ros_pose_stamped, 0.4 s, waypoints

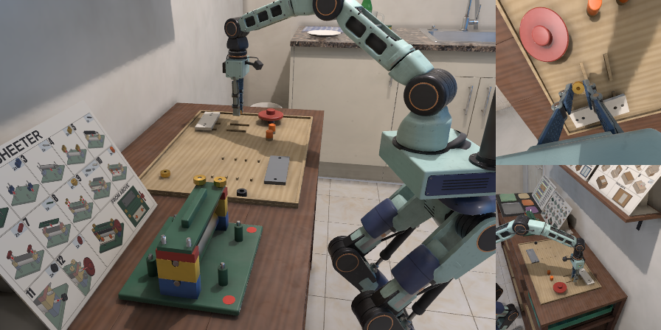R 499 -440 65, 1 -1 -100, 35 94 0, 26. Base. Camera 607 1027 548, -9 -90 -44, -100 10 -1
pose: {position: {x: 0.4987, y: -0.4395, z: 0.0649}, orientation: {x: 0.178, y: 0.984, z: -0.003, w: 0.006}}
gripper: {position: 0.0256}
base: {forward: 0.0000, left: 0.0000, turn_left: 0.000}

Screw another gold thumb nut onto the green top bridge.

pose: {position: {x: 0.5197, y: -0.3404, z: 0.0859}, orientation: {x: -0.072, y: 0.997, z: -0.004, w: 0.001}}
gripper: {position: 0.0122}
base: {forward: 0.0000, left: -0.0001, turn_left: 0.000}
